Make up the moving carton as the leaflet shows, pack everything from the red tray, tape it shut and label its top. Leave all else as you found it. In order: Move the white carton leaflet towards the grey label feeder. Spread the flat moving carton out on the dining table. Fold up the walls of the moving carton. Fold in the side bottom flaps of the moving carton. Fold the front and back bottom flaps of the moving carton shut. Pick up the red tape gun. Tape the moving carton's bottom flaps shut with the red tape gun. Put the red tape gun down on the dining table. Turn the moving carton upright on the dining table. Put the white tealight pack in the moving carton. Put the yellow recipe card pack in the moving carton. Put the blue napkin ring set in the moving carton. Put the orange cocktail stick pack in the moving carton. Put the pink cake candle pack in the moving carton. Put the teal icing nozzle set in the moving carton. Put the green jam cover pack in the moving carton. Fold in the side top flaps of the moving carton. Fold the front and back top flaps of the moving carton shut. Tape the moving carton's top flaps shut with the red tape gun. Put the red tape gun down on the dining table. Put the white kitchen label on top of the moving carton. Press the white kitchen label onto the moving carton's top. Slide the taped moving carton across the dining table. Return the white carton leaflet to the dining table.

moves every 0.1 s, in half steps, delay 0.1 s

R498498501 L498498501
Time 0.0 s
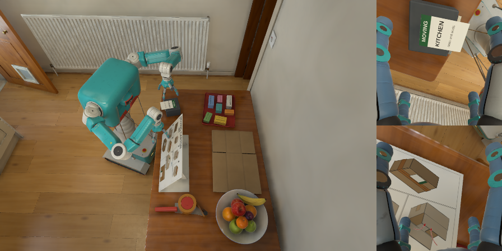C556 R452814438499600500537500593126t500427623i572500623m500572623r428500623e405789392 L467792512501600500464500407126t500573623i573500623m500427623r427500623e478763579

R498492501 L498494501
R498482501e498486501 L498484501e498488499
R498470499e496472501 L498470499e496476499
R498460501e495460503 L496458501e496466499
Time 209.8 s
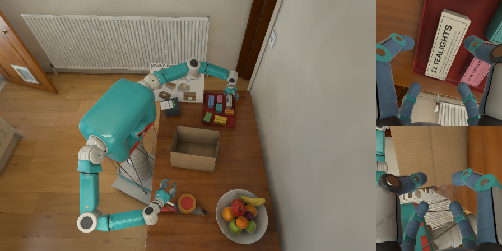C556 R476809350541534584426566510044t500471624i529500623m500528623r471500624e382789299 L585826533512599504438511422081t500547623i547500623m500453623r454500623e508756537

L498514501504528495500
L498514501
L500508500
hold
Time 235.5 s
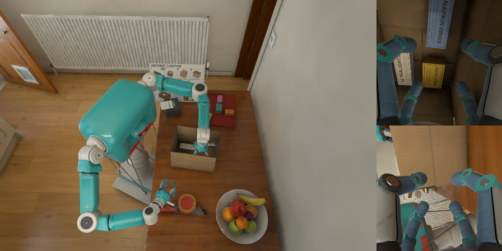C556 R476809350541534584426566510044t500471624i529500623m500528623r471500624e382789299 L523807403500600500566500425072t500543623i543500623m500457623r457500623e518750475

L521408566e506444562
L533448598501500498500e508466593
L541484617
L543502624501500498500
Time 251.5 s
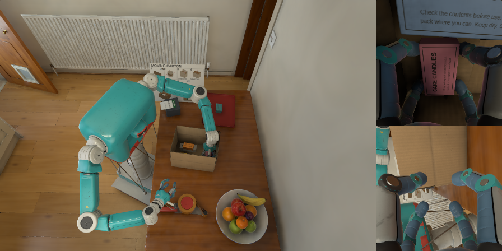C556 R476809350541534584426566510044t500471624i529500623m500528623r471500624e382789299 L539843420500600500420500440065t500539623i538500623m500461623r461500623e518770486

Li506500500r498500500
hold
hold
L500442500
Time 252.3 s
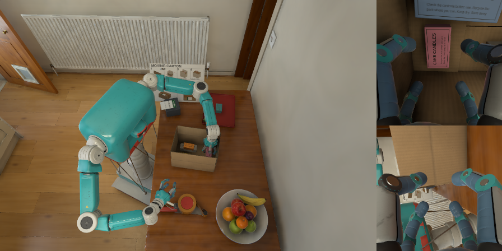C556 R476809350541534584426566510044t500471624i529500623m500528623r471500624e382789299 L539820420500600500420500439071t500542623i544500623m500458623r458500623e520756489

L498368506t500505500i503500500m500495500r495500500
L495378528t500508500i506500500m500492500r492500500
L490394553i506500500
L486436589
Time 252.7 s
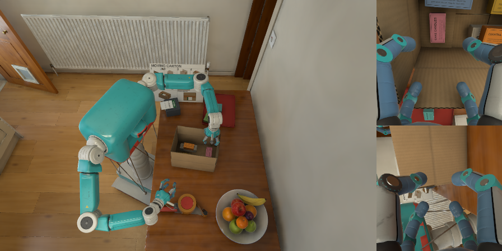C556 R476809349541534584426566510044t500471624i529500623m500528623r471500624e382789299 L538793423500600499421500439082t500548623i547500623m500453623r453500623e520743495

L484478618
L485502631
L490510630
L505524626502498501500
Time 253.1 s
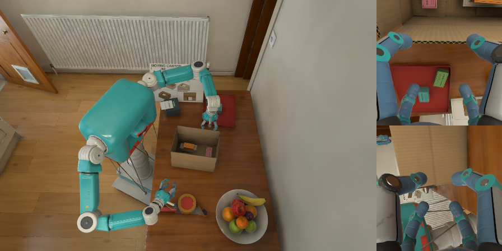C556 R476809350541534584426566510044t500471624i529500623m500528623r471500624e382789299 L535789449500600499421500439086t500550623i549500623m500450623r451500623e515741522

L524536618e453496595
L540548612499498502500
L548552604
L553556603500498500500
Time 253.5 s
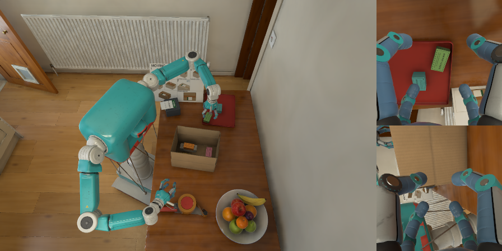C556 R476809350541534584426566510044t500471624i529500623m500528623r471500624e382790299 L541798475499600499421499438086t500550623i549500623m500450623r451500623e506742539

L554556606
L555554604
L553556603501498498500
L553558603
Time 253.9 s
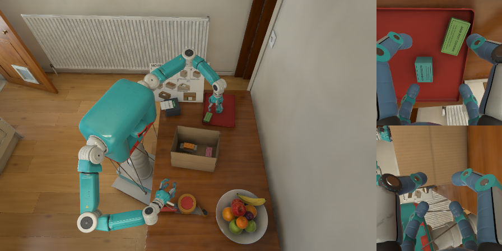C556 R476809350541534584426566510044t500471624i529500623m500528623r471500624e382789299 L553811498499600500422499438086t500550623i549500623m500450623r450500623e501745546

L550562597
L537572570
L519576543500498500500
L507548519
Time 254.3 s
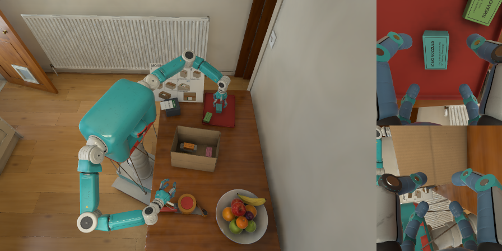C556 R476809350541534584426566510044t500471624i529500623m500528623r471500624e382789299 L562824515499600500422500437086t500550623i549500623m500450623r450500623e501750546

L500516506501500498500
hold
L498496499
hold
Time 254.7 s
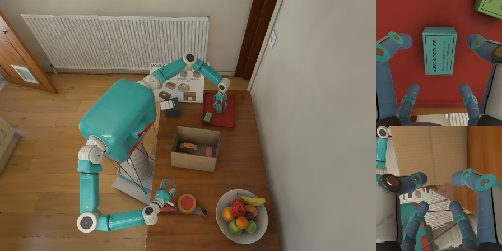C556 R476809350541534584426566510044t500471624i529500623m500528623r471500624e382789299 L563831517500600500422500437086t500550623i549500623m500450623r450500623e501753546

hold
L499516498500502500500e506504493
L497536497500504500500
L499540498
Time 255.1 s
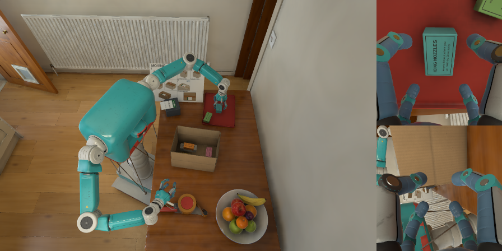C556 R476809350541534584426566510044t500471624i529500623m500528623r471500624e382789299 L563833517500600500422500438086t500550623i549500623m500450623r450500623e502754545

L498536499t500495500i496500500m500505500r505500500
L498530501t500487500i488500500m500512500r513500500
L498524499i488500500m500512500
L498512499t500496500i496500500m500504500r504500500
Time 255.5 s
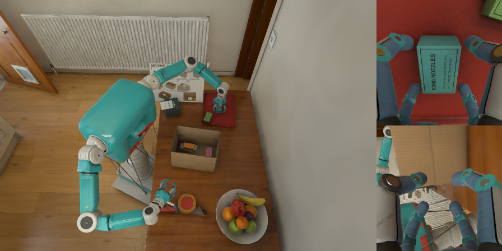C556 R476809350541534584426566510044t500471624i529500623m500528623r471500624e382789299 L563841517500600500421500438071t500542623i543500623m500457623r458500623e503758543

Lt500490498i485500497m500516497r515500497
Lt500476492i466500487m500534487r534500487
Lt500465484i453500474m500547474r547500474
Lt500467485i455500475r545500475
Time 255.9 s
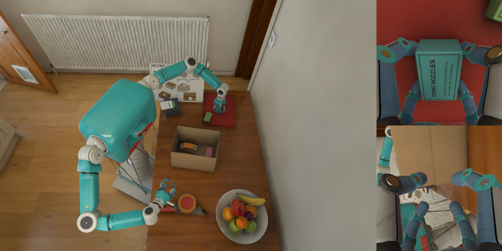C556 R476809350541534584426566510044t500471624i529500623m500528623r471500624e382789299 L563842517500600500421500438061t500537622i537500622m500463623r463500622e503758543

Lt500471488i459500479m500542479r541500479
L500488500t500475491i464500484m500537484r536500484
L499442498t500477492i466500486m500534486r533500486
L496394493t500479493i468500487m500532487r532500487
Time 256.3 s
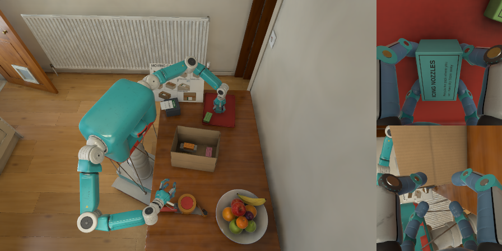C556 R476809350541534584426566510044t500471624i529500623m500528623r471500624e382789299 L563841517500600500421500438058t500535622i536500622m500464622r465500622e503756544

L482382466i469500488m500531488r531500488
L467396439500502500500t500480493r530500488
L458412418i470500488
L450426408499502502500i470500489
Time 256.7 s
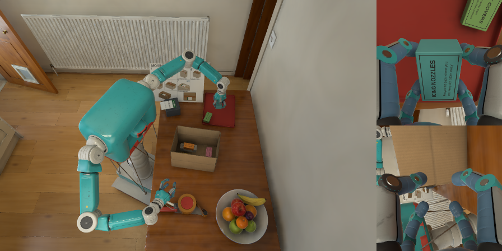C556 R476809350541534584426566510044t500471624i529500623m500528623r471500624e382789299 L558817507501600500421500439059t500536622i536500622m500464622r464500622e500746547

L448430403
L448432401500502500500
L448432401500502500500e523482467
L448434403e528480458
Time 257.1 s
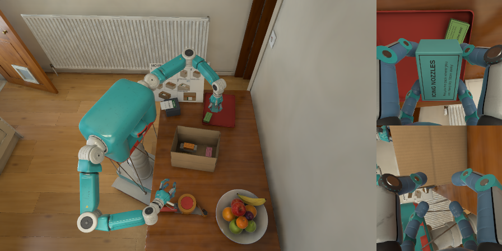C556 R476809350541534584426566510044t500471624i529500623m500528623r471500624e382789299 L547803485501600500420500440059t500536622i537500622m500464622r464500622e504742541

L450432401
L453434400500502500500
L461444392
L475458385499502502500
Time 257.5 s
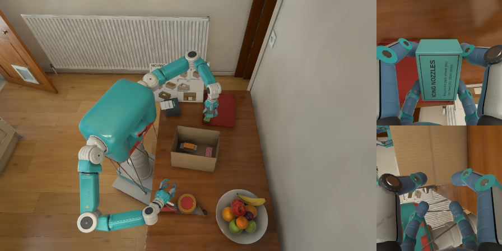C556 R476809350541534584426566510044t500471624i529500623m500528623r471500624e382789299 L537789463501600500420500440059t500536622i537500622m500464622r464500622e512739528

L492474378
L506488373500502500500
L511500375
L510514380
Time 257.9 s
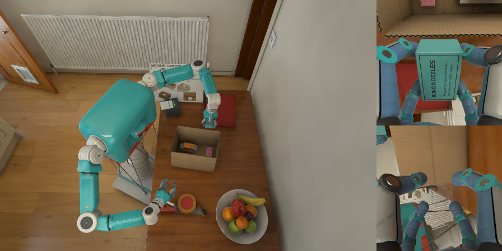C556 R476809350541534584426566510044t500471624i529500623m500528623r471500624e382789299 L536785436500600500419500441059t500536622i537500622m500464622r464500622e520740502

L507554413
L504594447
L504618478
L502624494
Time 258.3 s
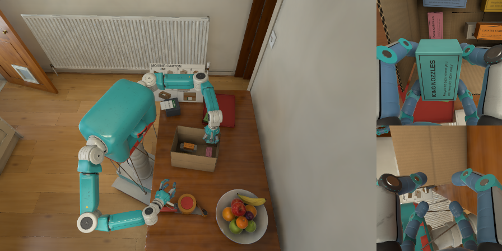C556 R476809350541534584426566510044t500471624i529500623m500528623r471500624e382789299 L538800419500600500419500441059t500536622i537500622m500464622r464500622e520750488

L498624501
L497618503
L499594502
L498570499
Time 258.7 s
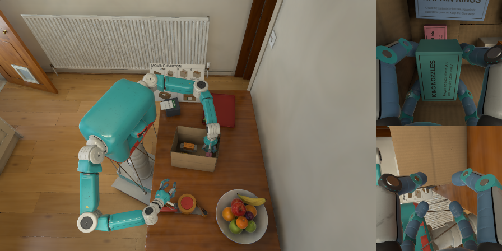C556 R476809350541534584426566510044t500471624i529500623m500528623r471500624e382789299 L538824419500600500419500441059t500536622i537500622m500464622r464500622e520760488

L498546501
L498532501t500485496i477501493m500524493r523501493
L499514502t500495499i492500499m500508499r508500499
Lt500501500i501500500m500499500r499500500
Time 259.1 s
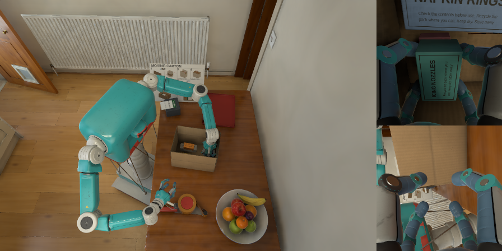C556 R476809350541534584426566510044t500471624i529500623m500528623r471500624e382789299 L538837419500600500419500442060t500536622i537500622m500463623r464500622e519767486

Lt500502500i502500500m500498500r499500500
Lt500502500i502500500m500498500r498500500
L498498499t500503500i503500500m500497500r497500500
Lt500506500i506500500m500494500r493500500
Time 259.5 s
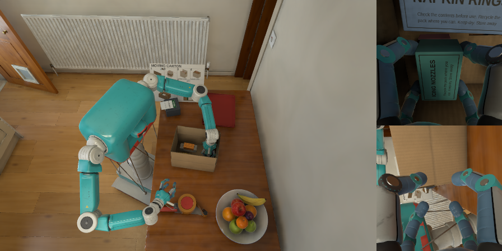C556 R476809350541534584426566510044t500471624i529500623m500528623r471500624e382790299 L538837419500600500419500442066t500539622i540500623m500460623r461500623e519767486

Lt500507500i506500500m500494500r492500500
Lt500504500r495500500
Li501500500m500499500r499500500
Lt500500501
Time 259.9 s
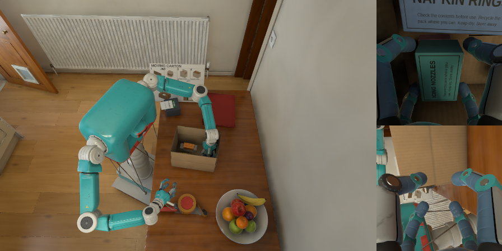C556 R476809350541534584426566510044t500471624i529500623m500528623r471500624e382790299 L538837418500600500419500442078t500545622i545500623m500455623r454500623e519767486

hold
hold
L499470502
L499442502
